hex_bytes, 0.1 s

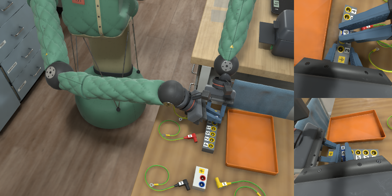R 248 800 566, 82 57 -6, -7 0 -100, 13. L 250 850 596, -17 80 -58, -96 0 28, 40. Camera 868, 0 77 63, 100 0 0

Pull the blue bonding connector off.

7E78BB7E67C680082AFFF8057FF7F18008008008C2
